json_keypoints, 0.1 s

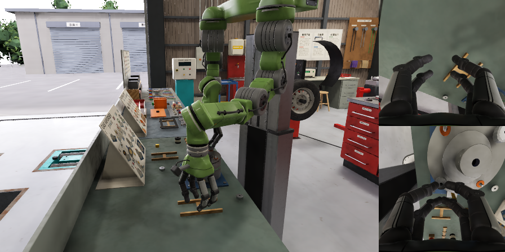R 252 30 127, 1 1 -100, 96 -26 0, 10, tips 18 -13 144, 18 14 144, -18 4 145, -18 -5 145. L 513 354 100, -1 0 -100, 18 -98 0, 37, tips 19 27 146, 18 -26 147, -18 -26 147, -18 27 146. Base. Camera 863 918 519, -48 -83 -28, -87 50 -1
{"right": {"points": [251.6, 28.9, 247.3, 237.9, 34.0, 127.3, 266.9, 26.0, 127.4], "thumb": [18.1, -12.6, 144.2], "index": [18.4, 13.5, 144.4], "middle": [-18.4, 3.9, 144.8], "ring": [-18.4, -5.2, 144.7]}, "left": {"points": [514.1, 354.1, 220.3, 518.5, 325.7, 100.3, 508.4, 382.0, 100.2], "thumb": [18.6, 27.0, 146.4], "index": [18.4, -26.3, 146.7], "middle": [-18.4, -26.5, 146.5], "ring": [-18.4, 26.7, 146.3]}, "base": [0.0, 0.0, 0.000]}

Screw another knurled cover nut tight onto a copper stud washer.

{"right": {"points": [247.2, 31.0, 238.0, 238.6, 36.0, 118.0, 256.1, 26.3, 118.1], "thumb": [18.5, 12.5, 129.2], "index": [18.4, -24.7, 119.3], "middle": [-18.4, -34.8, 113.2], "ring": [-18.4, 33.5, 114.1]}, "left": {"points": [514.6, 354.4, 219.9, 519.0, 325.7, 100.0, 508.8, 382.4, 99.9], "thumb": [18.7, 26.8, 146.4], "index": [18.4, -26.9, 146.5], "middle": [-18.4, -26.6, 146.5], "ring": [-18.4, 26.8, 146.2]}}
